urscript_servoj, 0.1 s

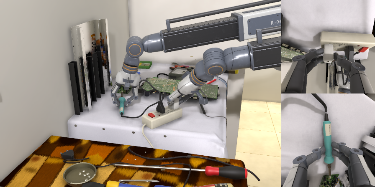R joints 31 81 237 -7 -66 -2, 648 -557 24, 16 -23 -96, 88 -42 24, 13, tips 0 -15 144, 12 15 146, -12 16 146. L joints -41 79 178 35 -49 -146, 518 -380 68, 11 -67 -74, 99 15 1, 20, tips 0 19 145, 12 -18 146, -12 -18 146. Torso joints 619. Camera 1073 388 489, -44 -81 -38, -87 49 -3
servoj([0.5346, 1.4052, 0.237, -0.1246, -1.1487, -0.0365]) # right
rq_move(229) # right
set_thumb([0.000, -0.015, 0.144]) # right
set_index([0.012, 0.015, 0.146]) # right
set_middle([-0.012, 0.016, 0.146]) # right
servoj([-0.7207, 1.3702, 0.178, 0.6057, -0.8527, -2.5538]) # left
rq_move(214) # left
set_thumb([0.000, 0.019, 0.145]) # left
set_index([0.012, -0.018, 0.146]) # left
set_middle([-0.012, -0.018, 0.146]) # left
set_torso([0.619])

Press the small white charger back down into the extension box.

servoj([0.5349, 1.4051, 0.237, -0.1237, -1.1488, -0.0373]) # right
rq_move(255) # right
set_thumb([0.000, 0.000, 0.137]) # right
set_index([0.012, 0.004, 0.141]) # right
set_middle([-0.012, 0.006, 0.142]) # right
rq_move(250) # left
set_thumb([0.000, -0.014, 0.126]) # left
set_index([0.012, 0.008, 0.134]) # left
set_middle([-0.012, 0.008, 0.134]) # left
